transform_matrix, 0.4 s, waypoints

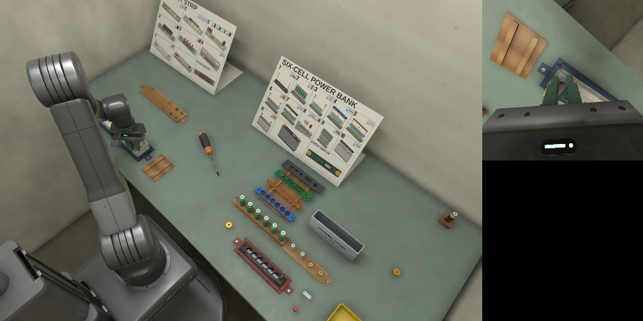R 300 365 876, 0 0 -100, -66 75 0, 13. Base. Camera 31 -435 1944, 39 38 -84, 70 -72 1
matrix: -0.755 -0.656 0.003 0.300 -0.656 0.755 0.001 0.365 -0.003 -0.001 -1.000 0.876; gripper: 0.013
base: 0.000 0.000 0.000

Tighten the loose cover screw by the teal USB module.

matrix: -0.818 -0.575 0.002 0.299 -0.575 0.818 0.006 0.365 -0.005 0.004 -1.000 0.875; gripper: 0.000
